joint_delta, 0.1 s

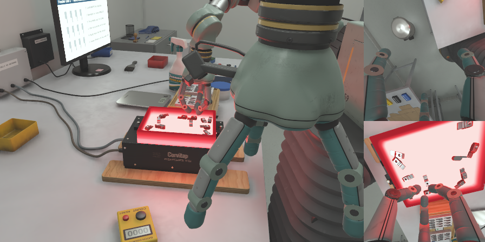R joints 120 32 -122 111 -97 79 -86, 469 -157 170, 5 0 -100, 68 -73 4, 19, tips 0 -17 146, 15 9 147, -15 9 147. L joints 135 65 -110 105 -117 134 -100, 399 390 326, 0 0 -100, 0 -100 0, 142, tips 0 82 147, 71 -41 147, -71 -41 147. Torso joints 312. Base. Camera 477 626 517, 4 -89 -45, -100 -5 2

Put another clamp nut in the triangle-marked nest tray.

R491492496473526511344500t500500500i500500500m500500500 B500500500
